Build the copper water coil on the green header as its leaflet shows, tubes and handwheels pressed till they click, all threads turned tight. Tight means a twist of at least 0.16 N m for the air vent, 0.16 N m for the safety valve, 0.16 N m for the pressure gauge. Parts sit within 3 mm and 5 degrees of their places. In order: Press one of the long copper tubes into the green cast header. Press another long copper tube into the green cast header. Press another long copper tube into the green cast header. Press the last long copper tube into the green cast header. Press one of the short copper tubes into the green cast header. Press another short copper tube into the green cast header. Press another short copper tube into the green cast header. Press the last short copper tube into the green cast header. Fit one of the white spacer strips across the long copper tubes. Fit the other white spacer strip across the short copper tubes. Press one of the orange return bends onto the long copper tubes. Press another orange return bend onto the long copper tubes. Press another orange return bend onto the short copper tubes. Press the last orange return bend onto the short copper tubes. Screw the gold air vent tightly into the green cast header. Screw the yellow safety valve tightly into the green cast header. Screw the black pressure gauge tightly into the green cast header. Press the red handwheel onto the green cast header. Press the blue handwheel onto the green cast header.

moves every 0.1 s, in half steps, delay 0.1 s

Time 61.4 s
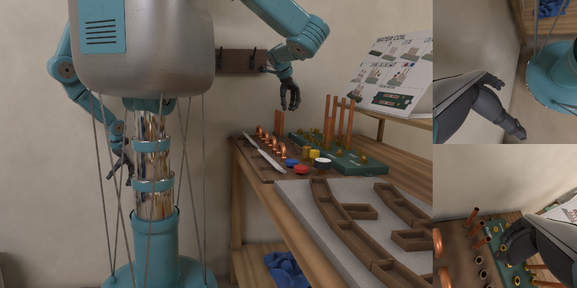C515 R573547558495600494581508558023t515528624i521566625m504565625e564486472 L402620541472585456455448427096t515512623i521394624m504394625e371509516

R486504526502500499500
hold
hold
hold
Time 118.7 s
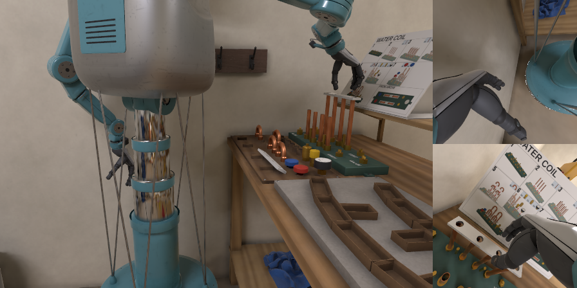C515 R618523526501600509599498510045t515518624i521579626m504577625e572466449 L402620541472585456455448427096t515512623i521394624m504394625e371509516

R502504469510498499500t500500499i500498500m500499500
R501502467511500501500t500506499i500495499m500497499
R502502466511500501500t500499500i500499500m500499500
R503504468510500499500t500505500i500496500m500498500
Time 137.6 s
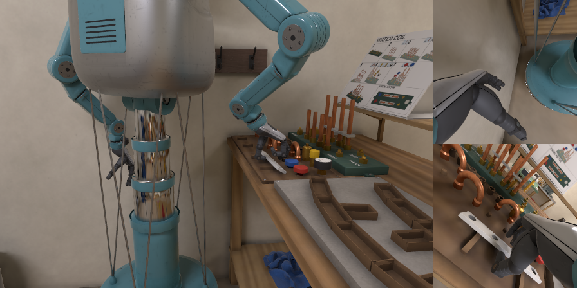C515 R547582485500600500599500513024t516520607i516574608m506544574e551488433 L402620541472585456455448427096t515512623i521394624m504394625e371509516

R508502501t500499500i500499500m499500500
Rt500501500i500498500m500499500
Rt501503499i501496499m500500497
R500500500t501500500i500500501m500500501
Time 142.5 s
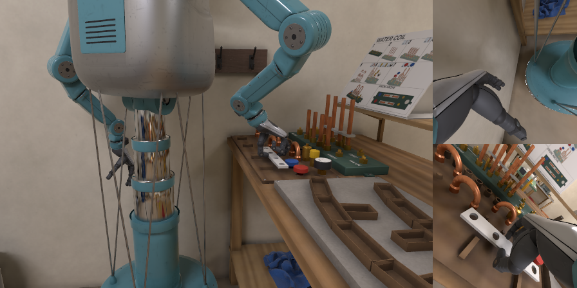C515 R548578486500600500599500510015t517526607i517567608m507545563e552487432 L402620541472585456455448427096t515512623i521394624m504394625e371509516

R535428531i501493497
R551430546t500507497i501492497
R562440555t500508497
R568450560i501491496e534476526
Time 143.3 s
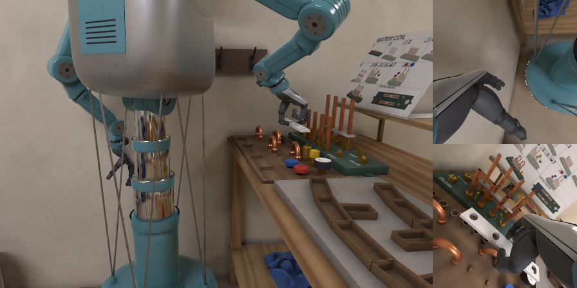C515 R569555505500600500600500510015t517526607i517567608m507545563e563476438 L402620541472585456455448427096t515512623i521394624m504394625e371509516

R575470567
R575472567
R574472566t501507497
R568476562t501508497
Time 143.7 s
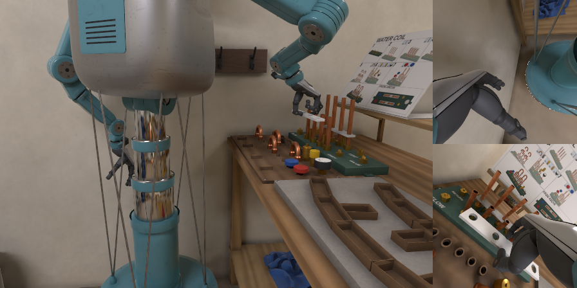C515 R584549519500600500600500510015t517526607i518567608m507545563e565479447 L402620541472585456455448427096t515512623i521394624m504394625e371509516

R562482555e510504547
R544498538t500508497e505506539
R527512522
R509514511
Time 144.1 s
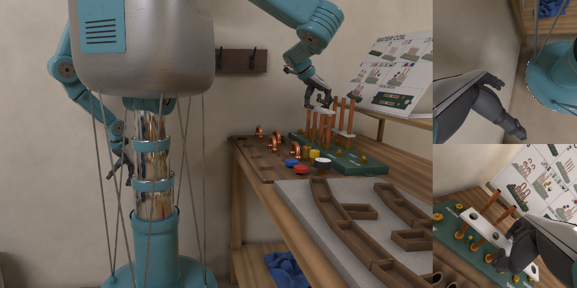C515 R597546530500600500600500510015t518526607i518567608m507545563e567480456 L402620541472585456455448427096t515512623i521394624m504394625e371509516

R503506503t500505498i501494498
Rt500503499i500496499
hold
Ri500496498
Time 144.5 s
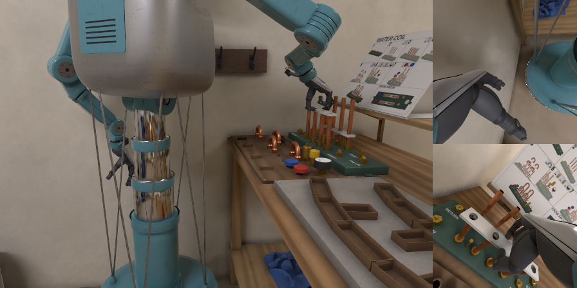C515 R598548532500600500600500510015t518526607i518567608m507545563e566482458 L402620541472585456455448427096t515512623i521394624m504394625e371509516

Rm500499501
R500502497
R500504497498500501500
R500506497
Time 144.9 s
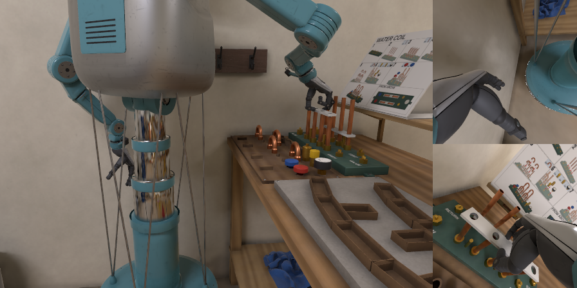C515 R598548531500600500599500510015t518526607i517567608m507545563e566482458 L402620541472585456455448427096t515512623i521394624m504394625e371509516

R500506500
R500508500
R500508500
R499510498
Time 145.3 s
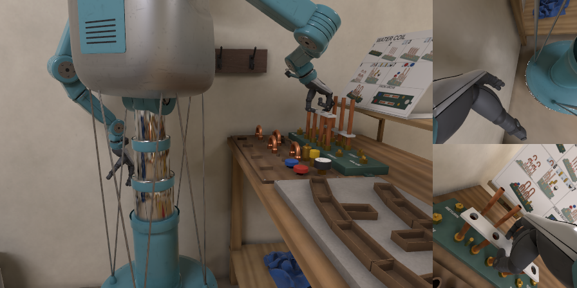C515 R598549531500600499599500510015t518526607i517567608m507544564e566482458 L402620541472585456455448427096t515512623i521394624m504394625e371509516

R499510498
R500510500
R500506500
R500504500
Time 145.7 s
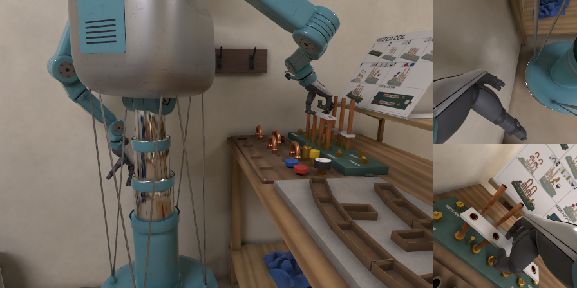C515 R598551531500600499600500510015t518526607i517567608m507544564e565483458 L402620541472585456455448427096t515512623i521394624m504394625e371509516

hold
hold
hold
R500518500
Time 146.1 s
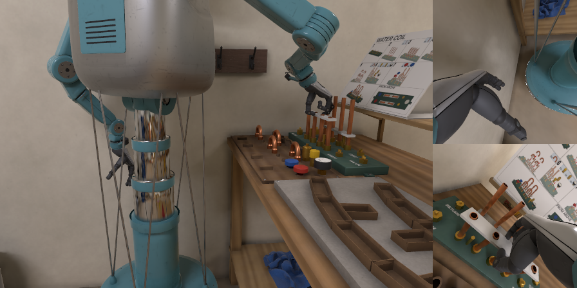C515 R598552531500600499599500510015t518526607i517567608m507544564e565483458 L402620541472585456455448427096t515512623i521394624m504394625e371509516

R500540500
R500552500
R500550500
R500540500t500504498i501495498
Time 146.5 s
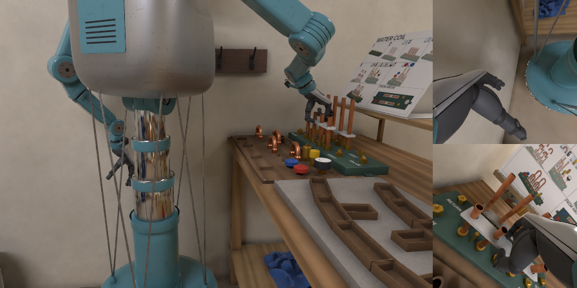C515 R598560531499600499599501510015t518526607i517567608m507544564e563486460 L402620541472585456455448427096t515512623i521394624m504394625e371509516

R500528500t500503498
R500518500
R498516501
R499510498
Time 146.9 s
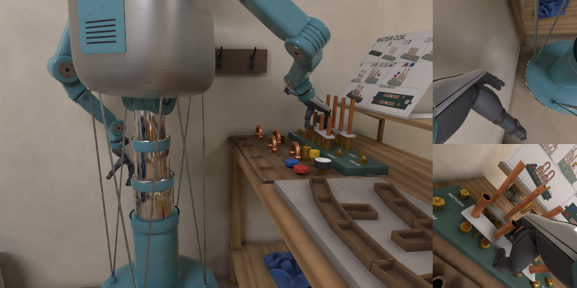C515 R598566531500600499599500510015t518526607i517567608m507544564e561489462 L402620541472585456455448427096t515512623i521394624m504394625e371509516

hold
hold
hold
R501498502t499501499i500498499
R501496502t499500500i500499500
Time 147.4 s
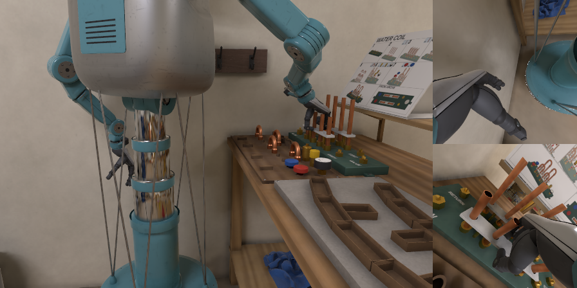C515 R598567531500600499599500510015t518526606i517567608m507544564e561490462 L402620541472585456455448427096t515512623i521394624m504394625e371509516

R500494500t500499500i500501500
R500490500t500498500i500502500
R497472503t500497500i500502500
R492450507t500495500i500505500m500500502e516478491
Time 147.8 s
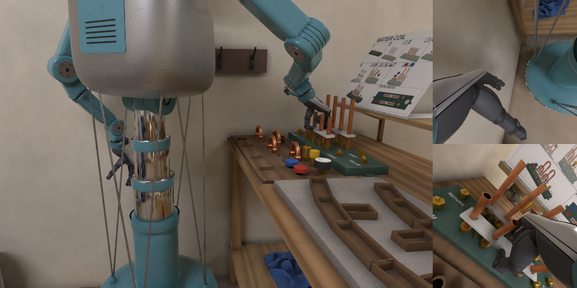C515 R598565531500600499600500510016t517525607i517568608m507544564e561489462 L402620541472585456455448427096t515512623i521394624m504394625e371509516

R483424515t499494500i499507500m500499506e520472493
R475408520m500499507e520472498
R468402528m500499507
R464408529m500500505
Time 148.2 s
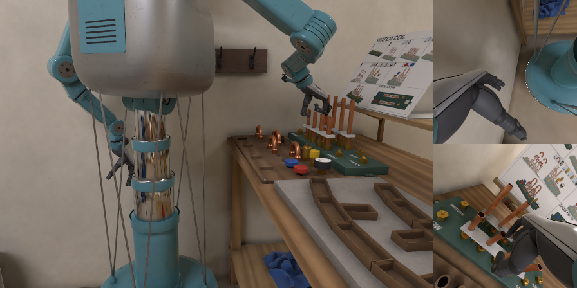C515 R595551534500600500600500510025t517519607i516575608m507543569e565484460 L402620541472585456455448427096t515512623i521394624m504394625e371509516

R471426525
R479448518
R488474511
hold
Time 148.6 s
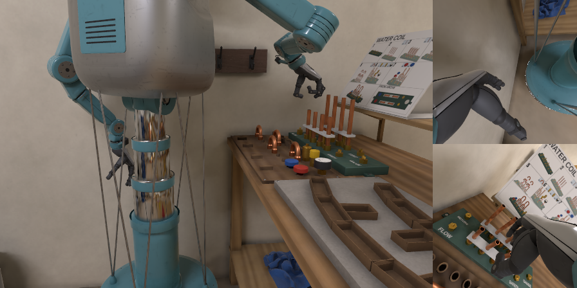C515 R589535539500600499600500510026t516518607i516576608m507543574e567482463 L402620541472585456455448427096t515512623i521394624m504394625e371509516

R498500501m500500501
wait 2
Rt500500501i500501502
Rt501496508i500507510m499501511
Rt503486515i501518516m498514534
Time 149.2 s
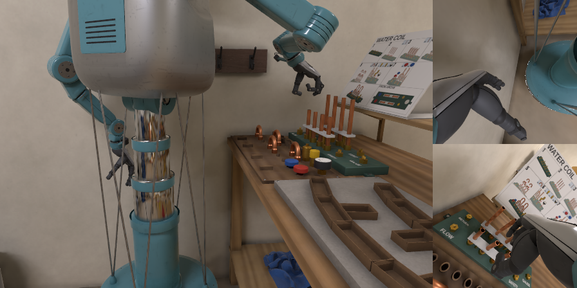C515 R588534539500600499600500510027t516518607i516577609m507543575e567482463 L402620541472585456455448427096t515512623i521394624m504394625e371509516

Rt500476515i503523513m498537546
Rt500475508i505518506m499557537
Rt498484502m500544517
Rt498493500i502505500m500526503
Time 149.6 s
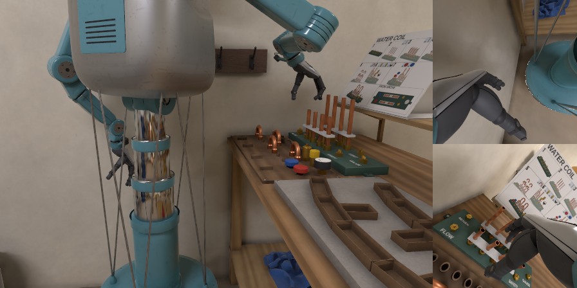C515 R588534539500600499600500510087t517493624i520602625m504587625e567482463 L402620541472585456455448427096t515512623i521394624m504394625e371509516

Rt498497500m500513500
hold
R497502503t500509501i500492501m500493500
R492506507t500512502i500488501m500489500
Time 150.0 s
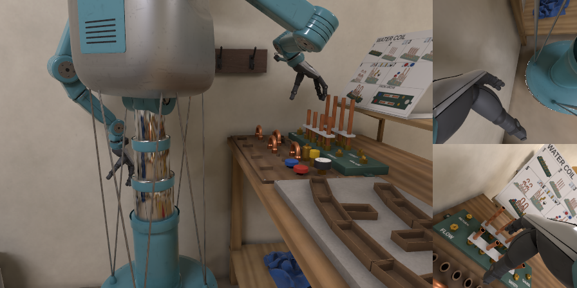C515 R588534539500600499600500510096t515488623i521604625m504606626e567482463 L402620541472585456455448427096t515512623i521394624m504394625e371509516

R485512513503500500500t500512501m500489500
R479516518506500500500t500512500m500490500
R473520521506500500500t500510500i501494499m500489500
R469524525506500500500t500510499i501491499m500489499
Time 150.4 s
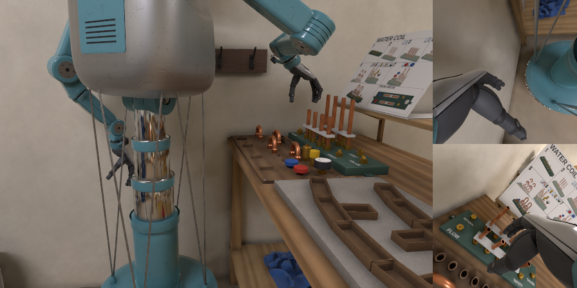C515 R585537542499600502599500510072t515504625i521592626m504591626e565484465 L402620541472585456455448427096t515512623i521394624m504394625e371509516

R466526528506500500500t500511500i500490500m500488500
R463528530508500501500t500510500i500489500m500488500
R461528532508500501500t500510500i500488500m500488500e484520522
R461528532508500501500t500509500i500488500m500495500
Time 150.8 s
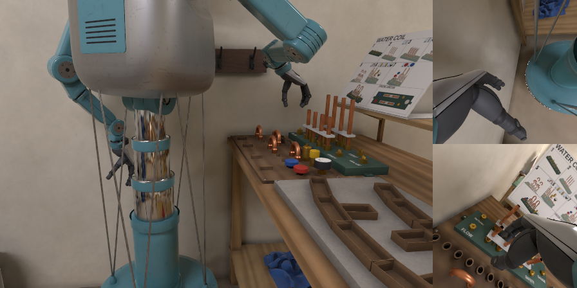C515 R577542548499600507600500510046t515516625i521579626m504576626e562489469 L402620541472585456455448427096t515512623i521394624m504394625e371509516

R464528532508500501500t500508500i500494500m500495500
R461528532508500501500t500503500i500495500m500496500
R461528532508500501500i500499500m500499500
R461530532506500500500t500503499i500495499m500498499
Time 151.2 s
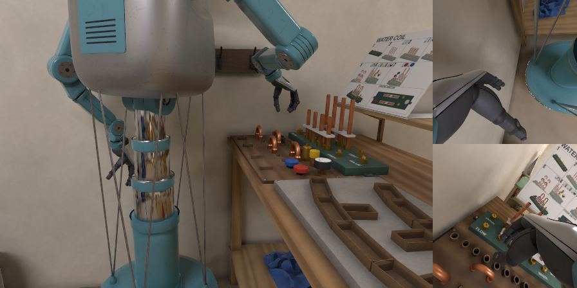C515 R569548555498599512600500510030t515524625i521569626m505569625e557494473 L402620541472585456455448427096t515512623i521394624m504394625e371509516

R463530530506500500500t500501500i500499500m500499500
R461528532508500501500t500504499i500497499m500498499
R463528530508500501500t500509498i500495499m500497499
R463528530508500501500t499500500i500501500m499500500e477514523
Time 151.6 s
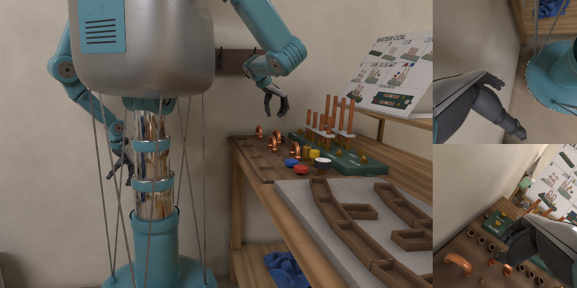C515 R561554562498598517600500510025t515527624i521566625m505568625e552498478 L402620541472585456455448427096t515512623i521394624m504394625e371509516

R463528530508500501500t500497501
R465526530508500501500m500501501
R467524526506500500500
R473520521506500500500
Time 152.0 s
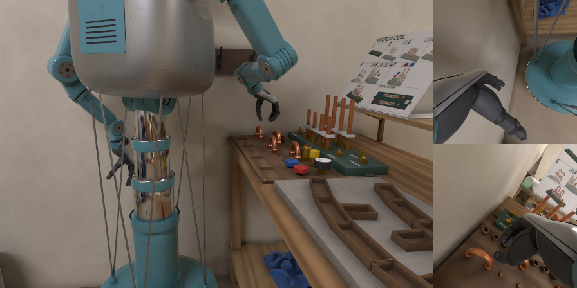C515 R553560568498597523600500510026t515526624i521567625m504568625e546502483 L402620541472585456455448427096t515512623i521394624m504394625e371509516

R478516517
R482512513503500500500
R489508509
R495504504
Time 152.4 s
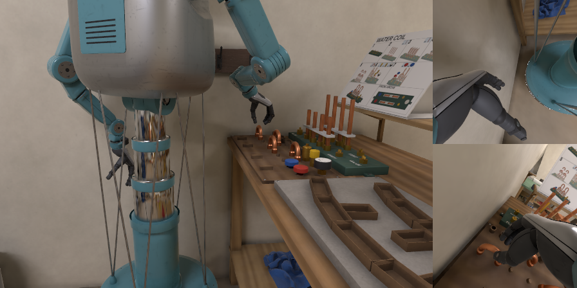C515 R549563572498597525600500510027t515526624i521567625m504568625e542504486 L402620541472585456455448427096t515512623i521394624m504394625e371509516

hold
hold
R500514500501498502500
R500526500t500504500i500498500m500497500
R499528498t500509500i500493500m500491500
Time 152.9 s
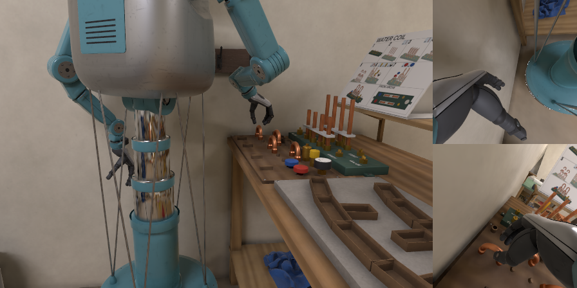C515 R549564572497597526599500510027t515526624i521567625m504568625e541504487 L402620541472585456455448427096t515512623i521394624m504394625e371509516

R499522498t500502500i500496500m500498500
R500512500t500505498i500497499m500499499
Rt500509498i500495499m500497499
Rt501513497i499493498m500495499
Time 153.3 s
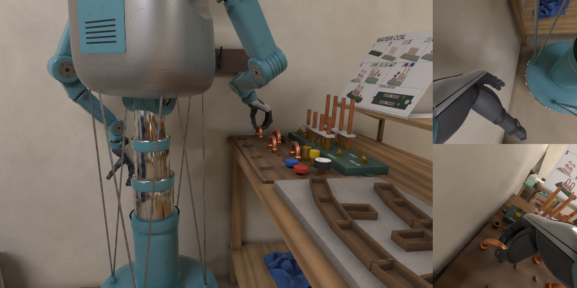C515 R549569572497597526599501511017t515531624i521563625m504563625e540505487 L402620541472585456455448427096t515512623i521394624m504394625e371509516

R500500500m500496499
hold
Ri500494498m500496498
hold
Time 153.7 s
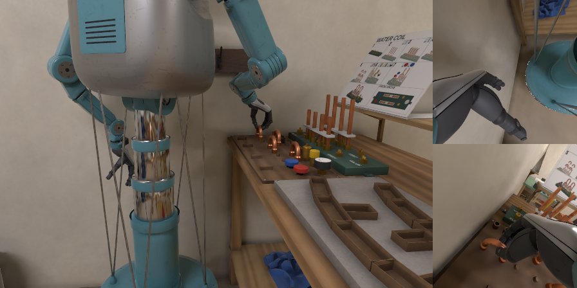C515 R549569572497597526599500511011t515535624i520561625m504561625e540505487 L402620541472585456455448427096t515512623i521394624m504394625e371509516

Rm500497499
hold
hold
R500478500
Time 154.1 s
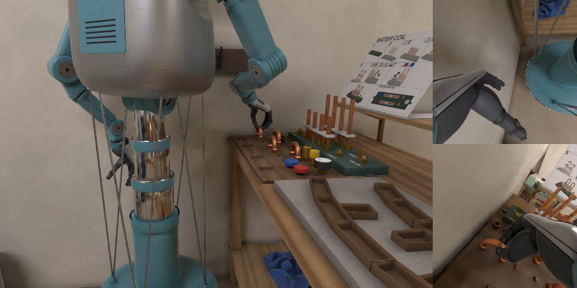C515 R549569572497597526599501511011t516535624i521561625m504561625e540505487 L402620541472585456455448427096t515512623i521394624m504394625e371509516

R503452497e523488493
R513426491
R525414480
R543414467
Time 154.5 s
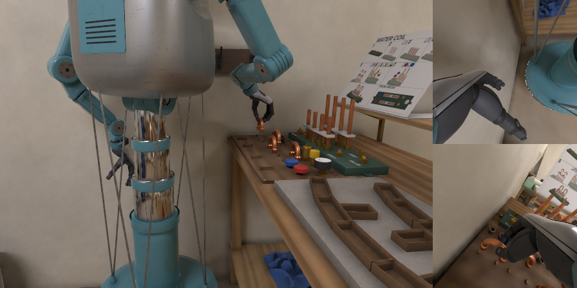C515 R550558570497597526599500511011t515535624i521561625m504561625e544503485 L402620541472585456455448428096t515512623i521394624m504394625e371509516

R560424456
R570436446e556460443
R573446441e555456438
R576450441500500497500e550452435
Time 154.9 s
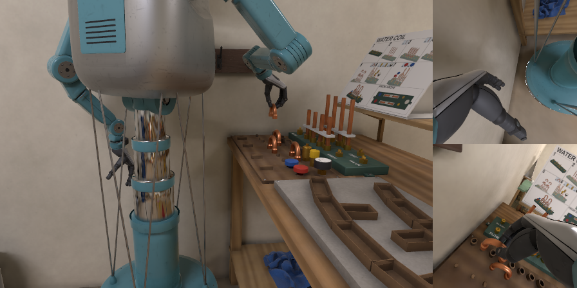C515 R563543561497597526599500511011t515535624i521561625m504561625e554497475 L402620541472585456455448427096t515512623i521394624m504394625e371509516

R576454441
R580452446
R584452450
R589450462t500510497
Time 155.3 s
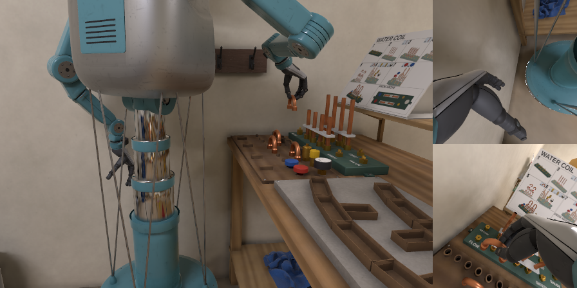C515 R579533549498597526599499511011t515535624i521561625m504561625e563486462 L402620541472585456455448427096t515512623i521394624m504394625e371509516

R591450470
R595448483
R595450496e521462500
R593456506e518472514
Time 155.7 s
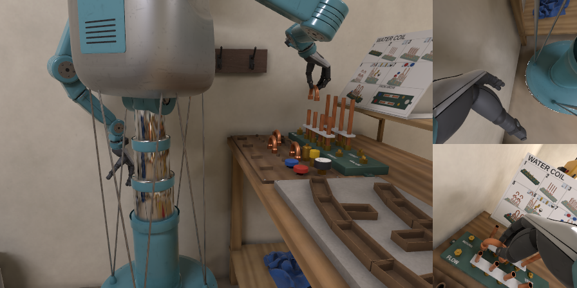C515 R599522544498597526599499511010t515535624i521561625m504561625e569476455 L402620541472585456455448427096t515512623i521394624m504394625e371509516

R584466508500500497500e512482519
R560486508
R537502505
R518508503
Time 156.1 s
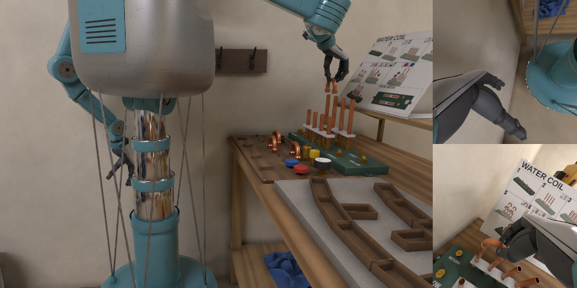C515 R614517546498597526599499511010t515536624i521561625m504561625e572472459 L402620541472585456455448427096t515512623i521394624m504394625e371509516

hold
R500500500
hold
hold
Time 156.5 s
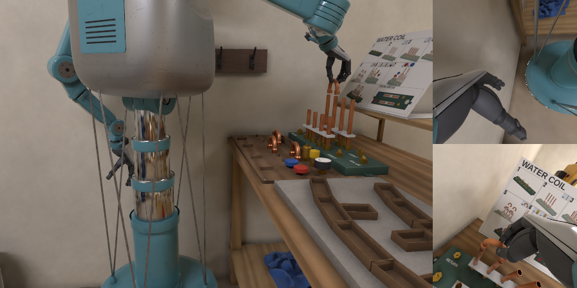C515 R615518546499597526599498511010t515536624i521561625m504561625e571472459 L402620541472585456455448427096t515512623i521394624m504394625e371509516

R500500500500500503500
R500502500501500507500
R500504500501498507500
R500508500
R502508499500500503500
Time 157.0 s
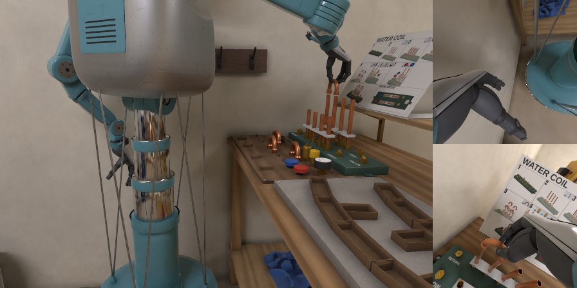C515 R615518546495596526599502511010t515536624i521561625m504561625e572472460 L402620541472585456455448427096t515512623i521394624m504394625e371509516

R500510500
R500508500500500500500
R500510500
R500510500
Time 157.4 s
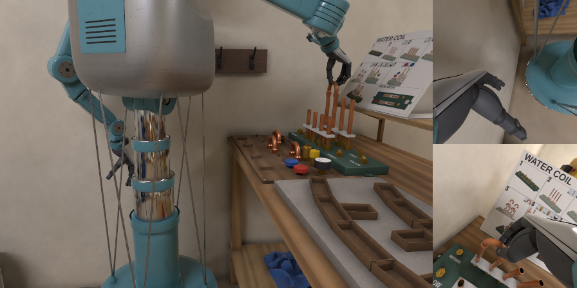C515 R615520546494596526599503512010t515536624i521561625m504561625e571473460 L402620541472585456455448427096t515512623i521394624m504394625e371509516

R500510500
R500508500
R500508500
R499508498
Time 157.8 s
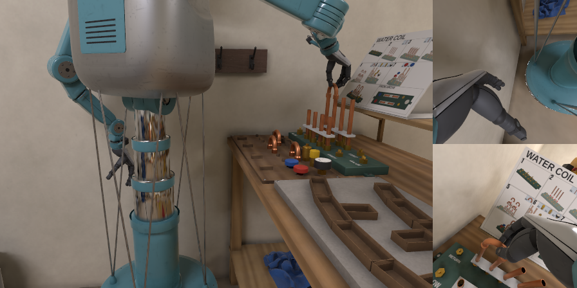C515 R615522546494596526599503512010t515536624i521561625m504561625e571474460 L402620541472585456455448427096t515512623i521394624m504394625e371509516

hold
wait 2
R500500500t500505498i500497499m500498499
Rt500499500i500499500m500499500
R500498500i500501500m500501500
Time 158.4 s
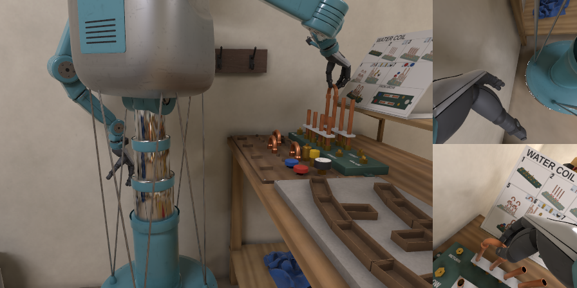C515 R615523546494596526599503512011t515535624i521561625m504561625e571474460 L402620541472585456455448427096t515512623i521394624m504394625e371509516

R500492500t500499500i500502500m500502500
R498474501t500498500i500503500m500503500
R494458500t500497500i500503500m500503500
R480460502t500494500i500504500m500504500
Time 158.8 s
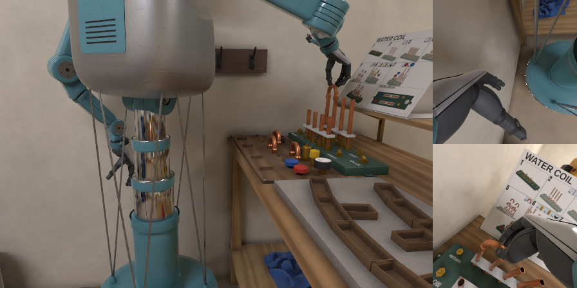C515 R615519546494596526599503512016t515533624i521564625m504564625e571473460 L402620541472585456455448427096t515512623i521394624m504394625e371509516

R463474503497500500500t500494500
R444506506492500499500
R433536508487500498500m500501500
R426562509487500498500
